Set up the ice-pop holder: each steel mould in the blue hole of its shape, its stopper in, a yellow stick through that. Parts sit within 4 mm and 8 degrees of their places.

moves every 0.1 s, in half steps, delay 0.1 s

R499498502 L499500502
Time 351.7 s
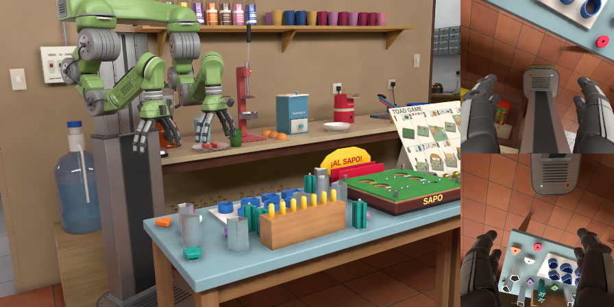C512 R435559577500600500569500573126t518426647i518574647m482574647r482426647e380524622 L482559613500600500431500427126t518574647i518426647m482426647r482574647e456523680

B503502497
R499500502 L499498502 B511506491
B522512482
B532518474
B541523466
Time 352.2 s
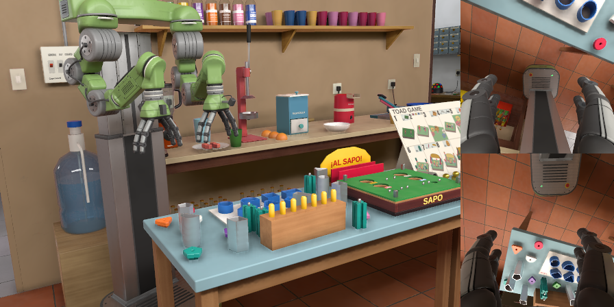C512 R440558573501600500573500568126t518426647i518574647m482574647r482426647e387524621 L489558606500600500427500432126t518574647i518426647m482426647r482574647e466523675

B549526460
B554529456
B557530454
B557529453
B554528455
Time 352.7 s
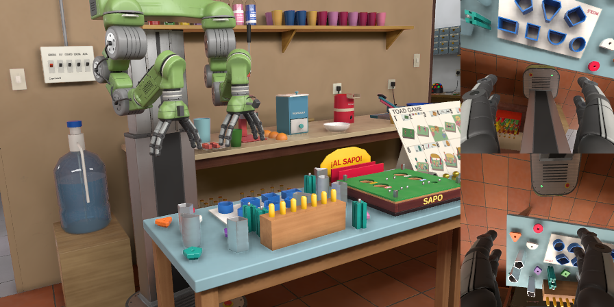C512 R457559557500600500584500555126t518426647i518574647m482574647r482426647e410524614 L511559581500600500416500445126t518574647i518426647m482426647r482574647e497523654

B550527458
B545524463
B537519470
B527515477
B516510486
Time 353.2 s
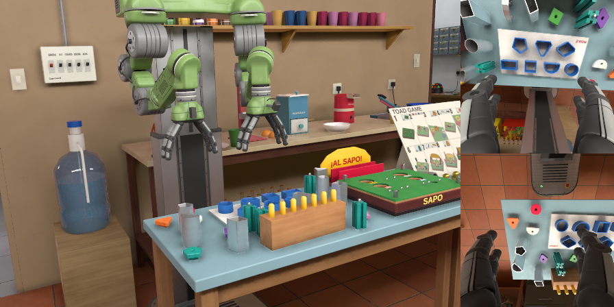C512 R466559544500600500589500545126t518426647i518574647m482574647r482426647e427524607 L522559562500600500411500455126t518574647i518426647m482426647r482574647e519523635

B506504494
hold
hold
hold
hold
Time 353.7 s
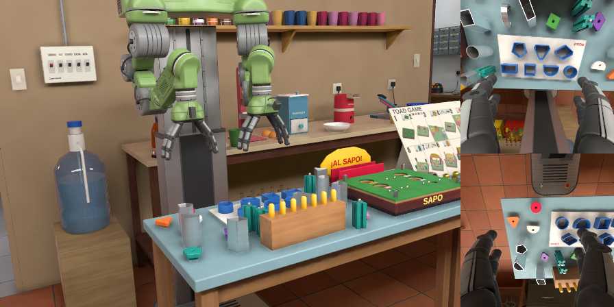C512 R465558545500600500590500544126t518426647i518574647m482574647r482426647e428524606 L521558562500600500410500456126t518574647i518426647m482426647r482574647e520523634

hold
hold
hold
hold
R499498502 L500498503t500499500i500501500m500501500r500499500
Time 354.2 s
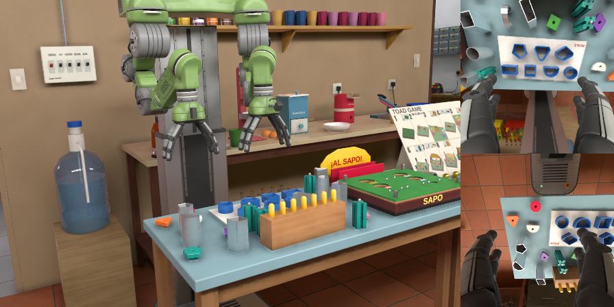C512 R466559544500600500590500544126t518426647i518574647m482574647r482426647e429524606 L522559561500600500410500456126t518574647i518426647m482426647r482574647e520523633

R506504490500494500500t500506500i500494500m500494500r500506500 L519500503500496500500t500494500i500506500m500506500r500494500
R516510472500488500500t500512500i500489500m500489500r500511500 L541500503500490500500t500488500i500512500m500512500r500488500
R530518452500478500500i500489500m500489500r500511500 L573502504500482500500t500488500i500512500m500512500r500488500
R540524434500470500500t500509499i500489499m500489499r500511499 L597502506500478500500t500491500i500511500m500511500r500489500
R545528425498468499500t500506500i500489500m500489500r500511500 L607502509500474500500t500494500i500511500m500511500r500489500
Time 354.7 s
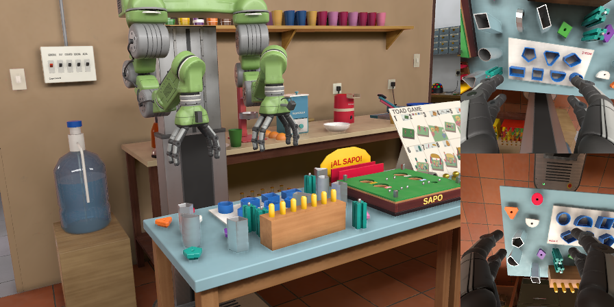C512 R471563534500600501582500558106t518439647i518561647m482561647r482439647e434526596 L536559562499600500416500445105t518561647i518439647m482439647r482561647e522523633

R544530422498466499500t500505500i500489500m500489500r500511500 L609502513501474498500t500495500i500511500m500511500r500489500
R544530422498464499500t500506500i500488500m500488500r500512500e541506433 L609500516500474497500t500495500i500511500m500511500r500489500
R544528422498464499500t500507500i500489500m500489500r500511500e540496434 L608500520500474497500t500494500i500511500m500511500r500489500
R545528425497466497500t500508500i500489500m500489500r500511500 L604502532500474497500t500492500i500511500m500511500r500489500
R546528424497466497500t500508500i500488500m500488500r500512500 L599500544500474497500t500492500i500511500m500511500r500489500
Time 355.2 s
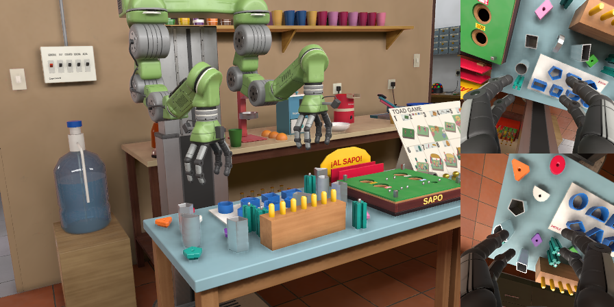C512 R484572510500600502556499583077t518450647i518543647m482543647r482457647e446527577 L569560567500600500434500425077t518550647i518457647m482457647r482543647e530523629

R544528422496466499500t500508500i500488500m500488500r500512500 L593500557500474497500t500491500i500512500m500512500r500488500
R544528422496464499500t500509500i500488500m500488500r500512500 L586502569501474498500t500491500i500511500m500511500r500489500
R543528424497464497500t500509500i500488500m500488500r500512500 L578502578500474500500t500491500i500505500m500505500r500495500
R542528425497466497500t500510500i500495500m500495500r500505500 L574500583501474498500t500491500i500504500m500504500r500496500
R534530440497472497500t500512500i500494500m500494500r500506500 L569500586501474498500t500497500
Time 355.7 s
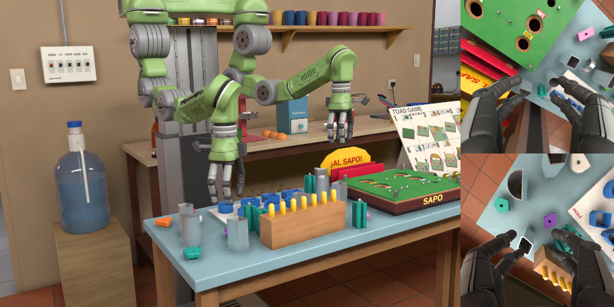C512 R494579491500600501530499595050t518462647i518528647m482528647r482472647e456523557 L590560584499600500452499412055t518538647i518468647m482468647r482532647e535522632

R526530457497478497500t500512500 L563500592501474498500t500493499i500514497m500514497r500486497
R512522479498486499500t500503500i500493499m500493499r500507499 L555500596501474498500t500498500i500501500m500501500r500499500
R502512494t500511497i500480494m500480494r500520494 L551500598501474498500t500495500r500501500
Rt500503500i500500499m500500499r500501500 L549500601501474498500t500497500
R497502503t500510498i500491497m500491497r500509497 L549500601501474498500i500497500m500497500
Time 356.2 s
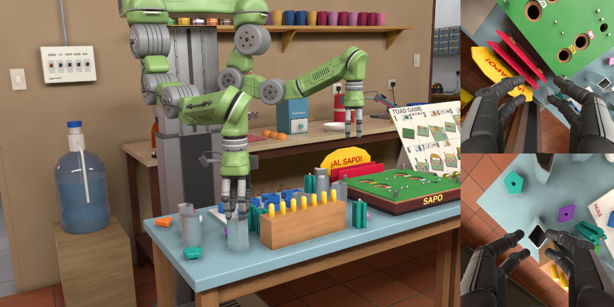C512 R498584485500600501519499598022t518476645i518515644m482515644r482485644e460522552 L606561609500600499475499403046t518532647i518471647m482471647r482529647e539522638

Rt500499502i500510503m500510503r500490503 L548502598501474498500
Rt500498501 L546502591501476498500
L537500571503482500500
L525500547503488500500
L511498525501494498500
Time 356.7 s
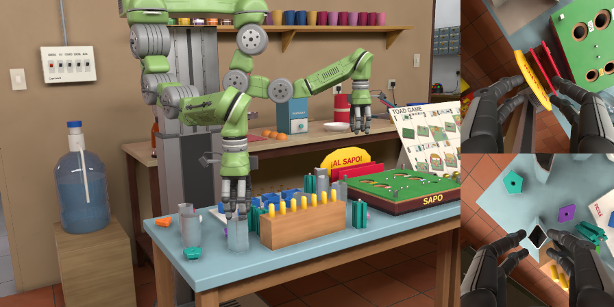C512 R498585485500600501520499598033t518475647i518524647m482524647r482476647e460522552 L619561631499600500495500400045t518531647i518470646m482470646r482530647e546522642

hold
hold
hold
hold
hold
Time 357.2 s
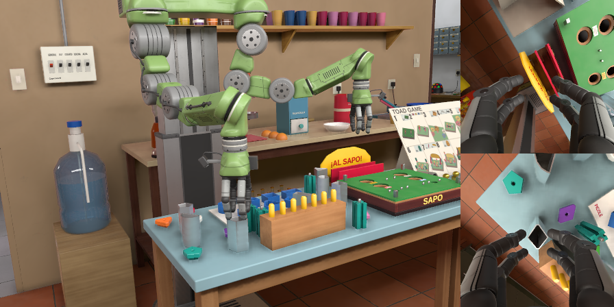C512 R498585485500600501520499598033t518475647i518524647m482524647r482476647e460522552 L619561631500600500495500400045t518531647i518470646m482470646r482530647e546522642

R497498503
L496498502
R496498502
hold
hold
hold
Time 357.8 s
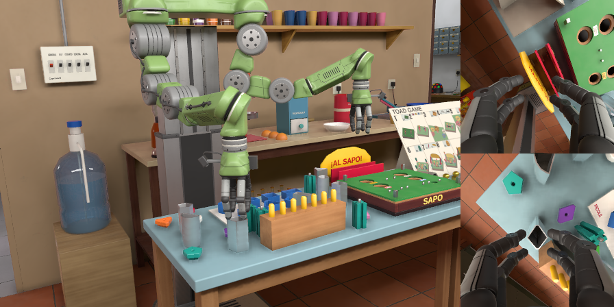C512 R498585485500600501520499598033t518475647i518524647m482524647r482476647e459522552 L618561631500600500495500400045t518531647i518470646m482470646r482530647e545522642

R496512502498502499500
R493526502t500503500i500497500m500497500r500504500
R493534502500502500500t500509500i500491500m500491500r500506500
R497530500t500511500i500493500m500493500
R497520500t500506500i500495500m500495500r500506500
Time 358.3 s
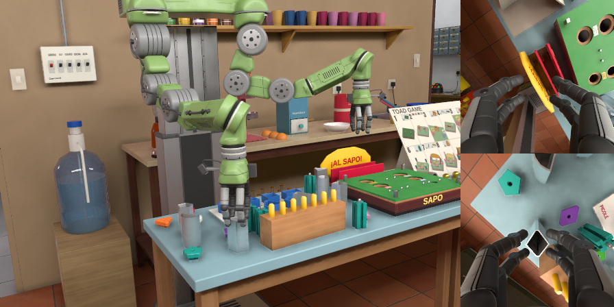C512 R497592485500600500521500598018t518484647i518518647m482518647r482481647e459525552 L618561631500600500495500400045t518531647i518470646m482470646r482530647e545522642

R499508502t500504500i500495500m500495500r500506500
Rt500503498i500495498m500495498r500505498
Rt500506497i500490496m500490496r500508496
Rt500506497r500508496
Ri500492497m500493497
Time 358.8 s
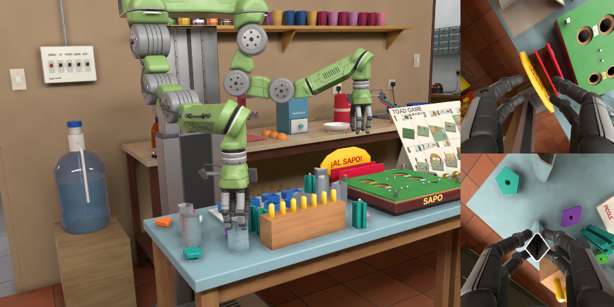C512 R497592485500600500521500598014t519485646i518515646m482515646r482484646e459525552 L618561631500600500495500400045t518531647i518470646m482470646r482530647e545522642

R497496500m500493498
R497492500
R499478502500498500500
R499462504500494500500
R498438512500486500500
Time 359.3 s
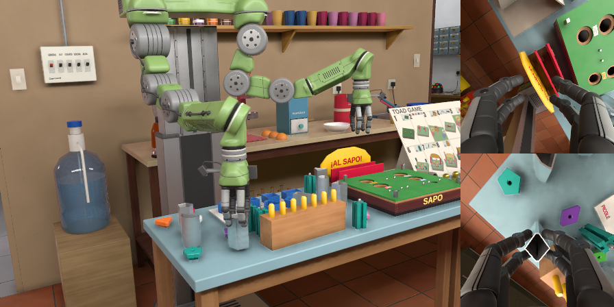C512 R497588485500600500519500598014t519485646i518515646m482515646r482484646e459524553 L618561631500600500495500400045t518531647i518470646m482470646r482530647e545522642

R501418524500480500500
R503418547500476500500t500507498i500491497m500492497r500508497
R506430568500474500500t500508497i500490496m500490496r500510496
R509450586502474501500i500489496m500489496r500511496
R511468596502476501500
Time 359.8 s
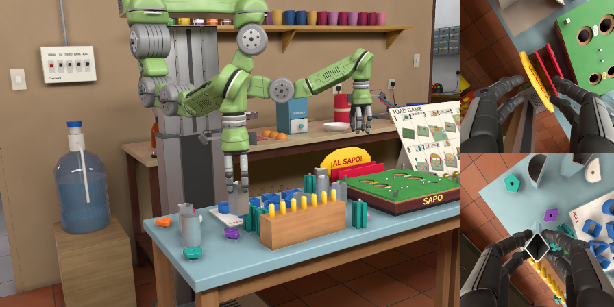C512 R499570499501600499498501600013t519486646i518515646m482515646r482485646e457521563 L618561631500600500495500400045t518531647i518470646m482470646r482530647e545522642

R512484601502476501500
R512494601502474501500
R512502604503474500500
R510508603503474500500
R510524597502476501500
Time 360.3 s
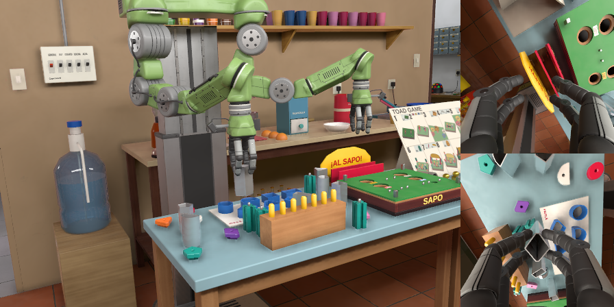C512 R504568526501600499475501597013t519486646i518515646m482515646r482485646e451524581 L618561631500600500495500400045t518531647i518470646m482470646r482530647e546522642

R509542586502476501500
R505554559503478500500
R501554530503484500500
R499538510
R499518502500498500500
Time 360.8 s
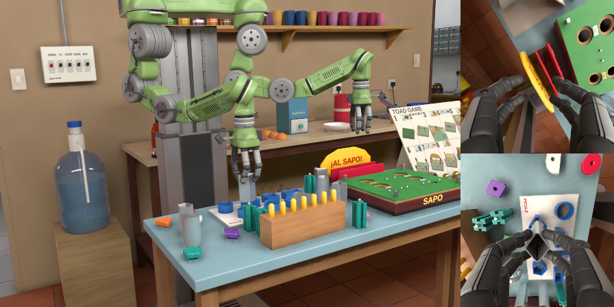C512 R506581539500600500459499591013t519486646i518515646m482515646r482485646e448530588 L619561631500600500495500400045t518531647i518470646m482470646r482530647e546522642

R497504500
hold
hold
hold
R496508502501496498500
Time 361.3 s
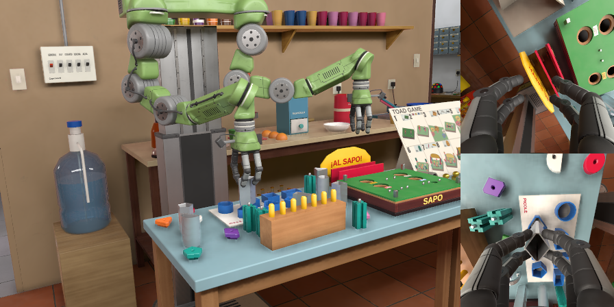C512 R506581539500600500459500591013t519486646i518515646m482515646r482485646e447531588 L618561631500600500495500400045t518531647i518470646m482470646r482530647e546522642

R496518502501494498500
R496522502500494500500
R497524503
R497528503
R497526500
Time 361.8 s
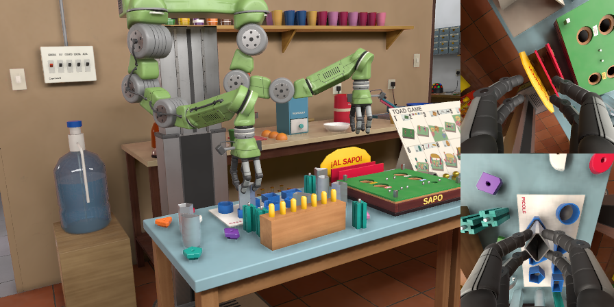C512 R506588540500600501456499590013t519486646i518515646m482515646r482485646e447534589 L618561631500600500495500400045t518531647i518470646m482470646r482530647e546522642

R497520500
R497514500t500506498i500491497m500492497r500507498
R497504500t500502499i500497499m500497499r500503499
R496502502t500499500i500501500m500501500r500499500
Rt500499500r500499500
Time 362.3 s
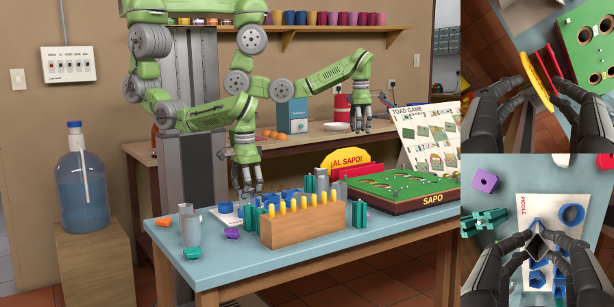C512 R506590540500600500456500590016t519485646i518516646m482516646r482483646e447535589 L618561631500600500495500400045t518531647i518470646m482470646r482530647e546522642

Rt500498500i500502500m500502500r500499500
Rt500499500r500499500
hold
hold
hold
R499482502t500494500i500505500m500505500r500495500
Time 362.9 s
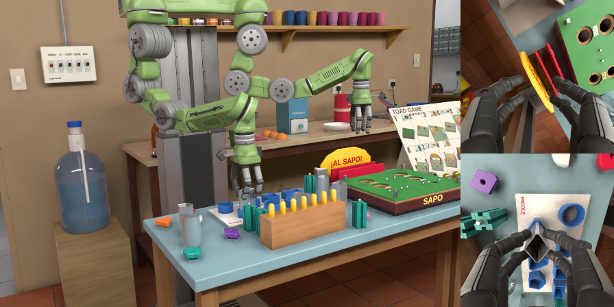C512 R506591540500600501456499590018t519484646i518518646m482517646r482482646e447535589 L618561631500600500495500400045t518531647i518470646m482470646r482530647e546522642

R496464499i500506500m500506500r500494500
R481452482498490499500t500494500e498470496 Le500502500
R464450462500478500500m500503501
R448464444500472500500t500493501i500507501m500507501r500493501
R437486432500470500500t500488501i500512501m500512501r500488501
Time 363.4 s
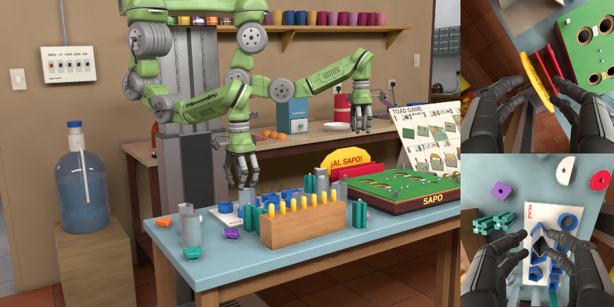C512 R499580532500600500444500583032t519476646i518524646m482524647r482476646e445529587 L619561631500600500495500400045t518531647i518470646m482470646r482530647e546522642

R434496426500468500500t500485500i500515500m500515500r500485500
R434500426499470502500i500511500r500489500
R432504425499470502500
R434504426499468502500
R434504426497468500500
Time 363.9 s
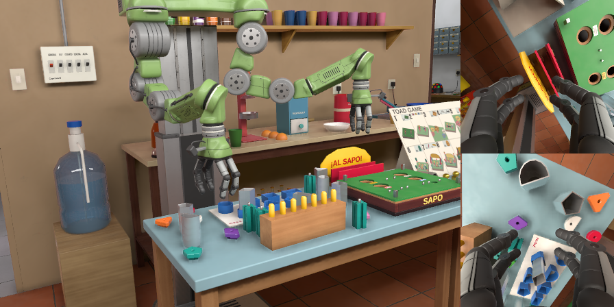C512 R481581512500600501423499563061t519461646i518538647m482538647r482462647e444525579 L618561631500600500495500400045t518531647i518470646m482470646r482530647e546522642

R436504430498470499500
R447508442500476500500
R461514459499482502500
R478514479497488500500
R494510495497496500500
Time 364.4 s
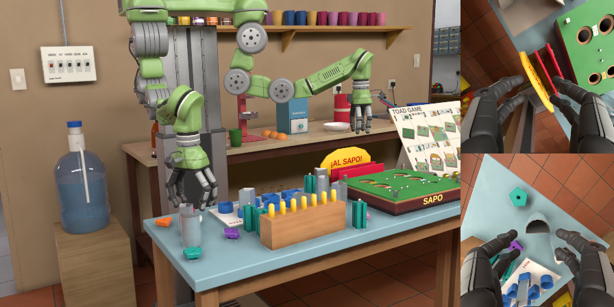C512 R468584499500600501411500546061t519461646i518538647m482539647r482462647e442524571 L618561631500600500495500400045t518531647i518470646m482470646r482530647e546522642

hold
hold
hold
R499500502
R499502502
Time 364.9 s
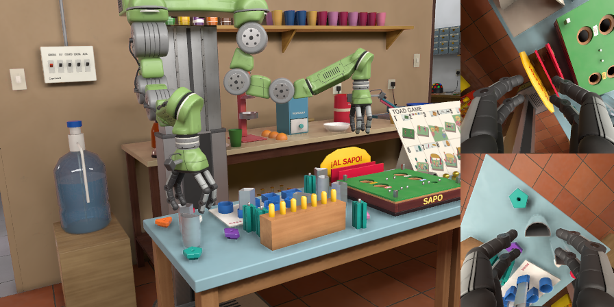C512 R469584499500600500411500546061t519461646i518538647m482539647r482462647e442525571 L618561631500600500495500400045t518531647i518470646m482470646r482530647e546522642

R497514503
R496528505t500503500i500497500m500497500r500503500
R496534505t500508500i500492500m500492500r500508500
R499532502t500501500i500498500m500498500r500502500
R499522502t500505500i500493499m500493499r500507499
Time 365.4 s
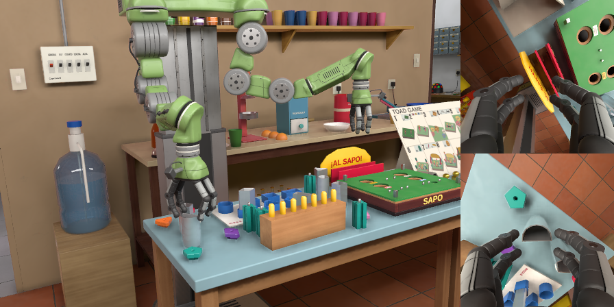C512 R469592499500600500411500546053t519465646i518534647m482534647r482466647e442528572 L618561631500600500495500400045t518531647i518470646m482470646r482530647e546522642

Rt500502500i500498500m500498500r500502500
R499500502t500505500i500495500m500495500r500505500
Rt500505500i500496500m500496500r500504500
Rt500501500i500498500m500499500r500501500
Rt500504499i500493499m500494499r500506499
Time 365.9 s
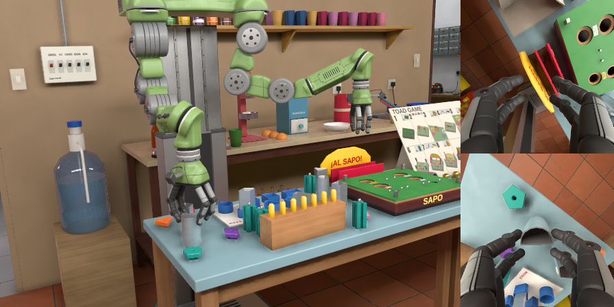C512 R469592499500600500411500546045t519469646i518530647m482529646r482471646e442528572 L618561631500600500495500400045t518531647i518470646m482470646r482530647e546522642

R497498500t500507498i500488497m500490497r500511497
R497494500t500509498i500486497m500487497r500513497
R499478502500506500500m500491498
R499464502500516500500t500511498i500485497m500493499r500507499
R500452503500528500500i500487497m500497500r500503500
R502446507500536500500t500508499i500489498m500501501r500499501
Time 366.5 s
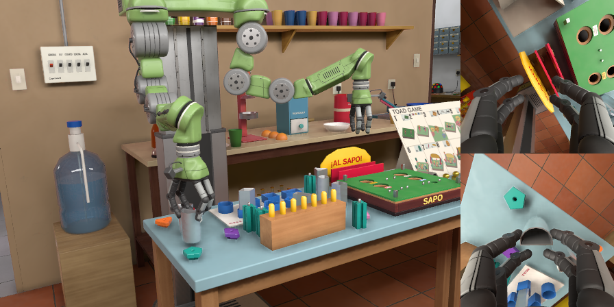C512 R469587499500600500415500553042t519470646i518528647m482516643r482484643e442526572 L618561631500600500495500400045t518531647i518470646m482470646r482530647e546522642

R504444511500538500500t499506499i500491498m500505502r500495502
R508446515500538500500t499505500i500493499m500506502r500493502
R512450520500538500500t500504499i500495499m500506501r500493501
R515454526500538500500t500504499i500496499m500505501r500494501
R518460531503538500500t500503499m500504501
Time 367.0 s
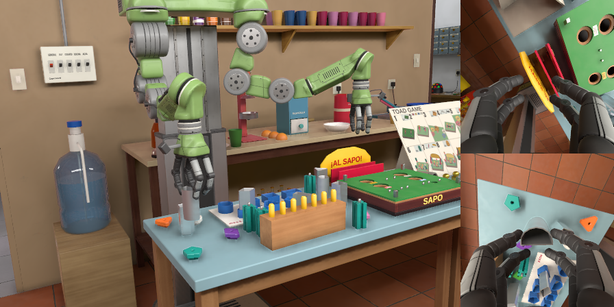C512 R472572504500600499443501582043t518470647i518529647m482522646r482477646e442523575 L618561631500600500495500400045t518531647i518470646m482470646r482530647e546522642

R524466536503538500500i500496499m500504500
R526474540500538500500m500502500r500498500
R528480544500538500500t500504499i500494499m500499500r500501500
R528488544501538498500t500506499i500491498m500495499r500504499
R528496544501536498500t500508498i500488497m500493498r500507498
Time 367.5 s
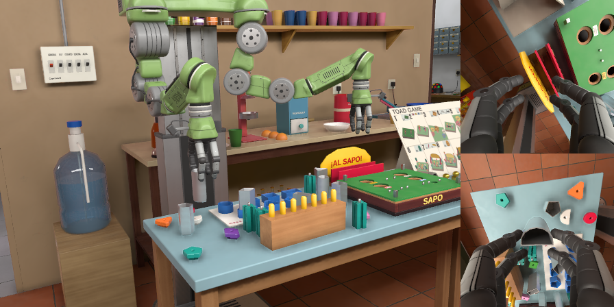C512 R480566514500600500476501597043t518470647i518529647m482524646r482476646e443523580 L618561631500600500495500400045t518531647i518470646m482470646r482530647e546522642

R530500546502536501500
R530500546502538501500t500506499i499491498m500499500r500501500
R528500547501538498500t500505499i499493499m500503501r500497501
R528500547501538498500t500504499i499495499m500505501r500495501
R528500547500538500500t500503499i499496499m500505501r500495501
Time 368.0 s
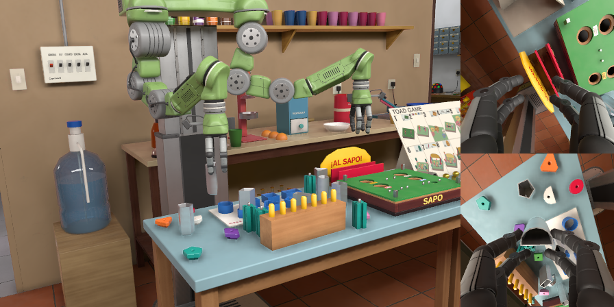C512 R488566525500600500507500600043t518470647i518529647m482521645r482479645e444526585 L618561631500600500495500400045t518531647i518470646m482470646r482530647e546522642

R530500546500538500500i499496499
R530500546501538498500i499495499m500501501r500499501
R530500546501538498500t500507499i499490498m500496499r500504499
R530502546500538500500t500509498i499486497m500492498r500508498
R530502546500538500500i499487497
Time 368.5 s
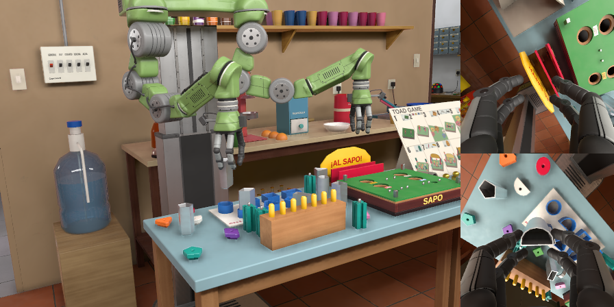C512 R496566538500600499543500590042t518471647i518529647m482523645r482477646e444530589 L618561631500600500495500400045t518531647i518470646m482470646r482530647e546522642

R528506547503538500500t500508498i499489497m500497499r500503499
R528508544501538498500t500506499i499492498m500502501r500498501
R527514543501538498500t500505499i499493498m500505501r500495501
R525520542501538498500t500504500i498494499m500505502r500495502
R522528536500538500500t500503499i498495499m500505501r500495501
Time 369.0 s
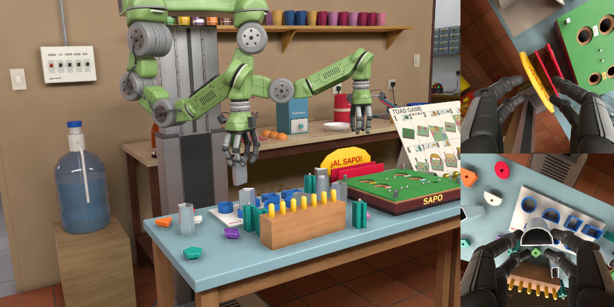C512 R505569549500600500572500569042t518470647i518529647m482521645r482479645e446535591 L618561631500600500495500400045t518531647i518470646m482470646r482530647e546522642

R520536532500538500500i499496499
R512542523501536498500t500503499i499496499m500503500r500497500
R507544514501534498500i499496499
R500530506501522498500t500506499i499491498m500496499r500504499
R499514502t500510498i499486497m500491498r500509498
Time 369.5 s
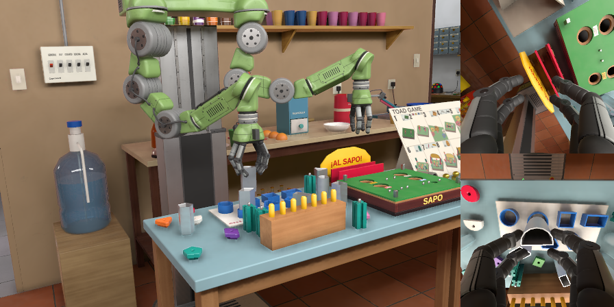C512 R510580556500600500591500541043t518470647i518529647m482525646r482475646e447545592 L619561631500600500495500400045t518531647i518470646m482470646r482530647e546522642

R497504500t500511497i499484496m500489497r500511497
Rt500510498i499486497m500494499r500506499
Rt500507499i499489498m500501501r500499501
Rt500505499i499492499m500505502r500495502
R497500500t500504499i498494499m500507502r500493502
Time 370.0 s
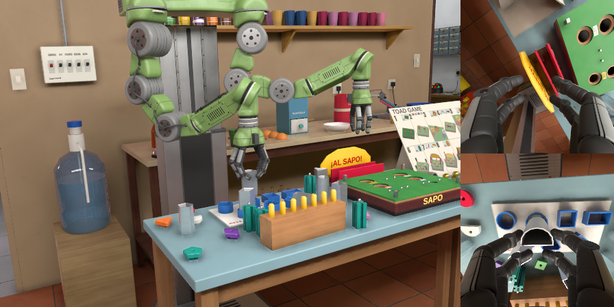C512 R510581556500600500591500541042t518471647i518529647m482517644r482483644e447545592 L618561631500600500495500400045t518531647i518470646m482470646r482530647e546522642

R496508502500498500500t500503499i498495499m500506501r500494501
R496518502i499495499m500505501r500495501
R496522502i499496499
R497524500i499496499m500503500r500498500e496508502
R497528500t500503499i499496499m500502500r500498500e493506505
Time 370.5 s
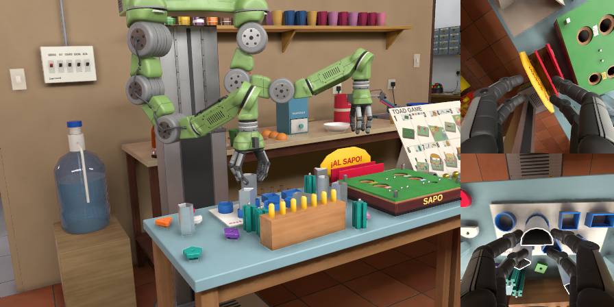C512 R509586556500600500591500542043t518470647i518530647m482525646r482476646e446547593 L618561631500600500495500400045t518531647i518470646m482470646r482530647e546522642

R496530502i499495499m500501500r500500499
R496522502t500506499i499491498m500496499r500504499
R497512500t500505499i499492498m500495499
R497504500t500502500i500498500m500499500r500501500
Rt500499500i500501501m500503501r500497501
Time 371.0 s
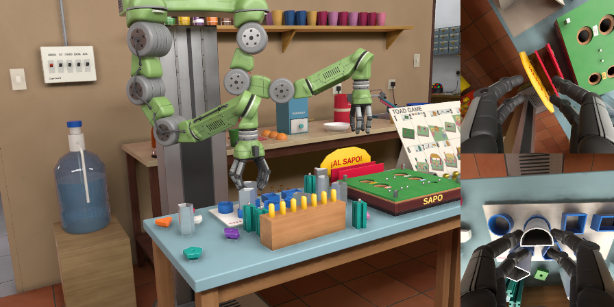C512 R509591556500600500591500542043t518470646i518529647m482522645r482478645e445549593 L618561631500600500495500400045t518531647i518470646m482470646r482530647e546522642

Rt500498500i500502501m500505501r500495501
R497500500t500497500i500503500m500505500r500495501
Rt500497500i500503500m500505500r500495500
Rt500498500m500504500r500496500
Rt500499500m500504500r500495500
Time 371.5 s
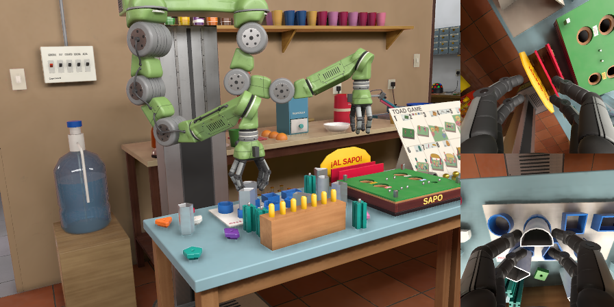C512 R509591556500600500591500542049t518467647i518532647m482528646r482472646e445549593 L619561631500600500495500400045t518531647i518470646m482470646r482530647e546522642

Rt500501500i500500499m500503500
R497490500t500496500i500505499m500507500r500492500
R499476502m500507500
R508460494500494500500
R528450479500484500500t500498500i500502500
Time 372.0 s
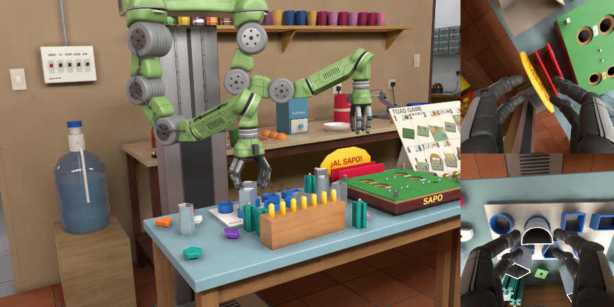C512 R509587556500600500591500542057t518464647i518537646m482536646r482464646e447547593 L618561631500600500495500400045t518531647i518470646m482470646r482530647e546522642

R551456464500478500500t500506500i500493500m500494500r500506500
R568474453500474500500t500511500i500488500m500489500r500511500e570462457
R577490445500472500500t500504500i500495500m500495500r500505500e574466455
R579500443498472499500t500501500m500500501r500501500e574468455
R579504443498472499500t500503500i500497500m500497500r500503500e571468455
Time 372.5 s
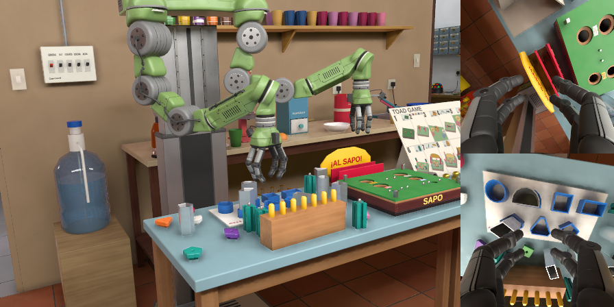C512 R528580542499600500577500564045t518469647i518530647m482531646r482470646e465537581 L619561631500600500495500400045t518531647i518470646m482470646r482530647e546522642

R579502446500472497500t500504500
R570504451500474497500t500507498i500490498m500490498r500509498
R555510463498478496500t500502500i500497500m500497500r500503500
R532516477498486496500t500503500i500496500m500497500r500503500
R512514492t500499501i500502501m500502501r500498501
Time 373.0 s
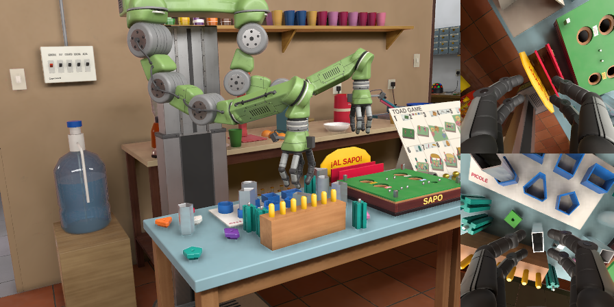C512 R544583530499600501563500578033t518475646i518524646m482525646r482476646e480529571 L619561631500600500495500400045t518531647i518470646m482470646r482530647e545522642

R498508499
R497502500498500499500
hold
hold
R497514500
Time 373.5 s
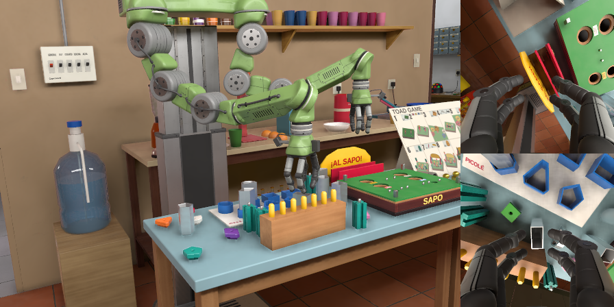C512 R545584530500600500562500579035t518474647i518525646m482526646r482474646e480529571 L618561631500600500495500400045t518531647i518470646m482470646r482530647e546522642

R494528500500502500500t500503500i500497500m500498500r500502500
R494534500t500505500i500495500m500492500r500508500
R497530500m500490500r500510500
R497518500t500505500i500495500m500495500r500504500
R497506500498500499500t500505500i500495500m500495500r500504500
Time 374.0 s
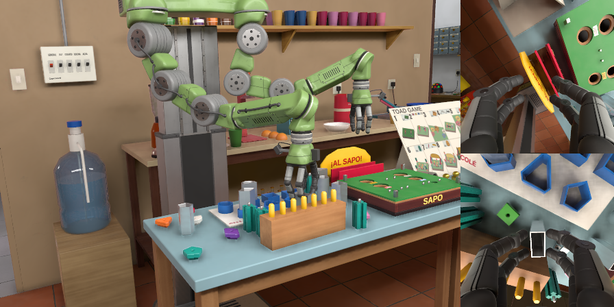C512 R545592529500600500562500578025t518479647i518521646m482519647r482481646e480531571 L618561631500600500495500400045t518531647i518470646m482470646r482530647e546522642

R496502502t500505500i500495500m500501500r500499500
Rt500502499i500496499m500495499r500505499
Rt500505498i500492497m500490497r500510497
Rt500508497i500488495m500485495r500514495
R497498500t500508497
R499494502500498500500m500487495
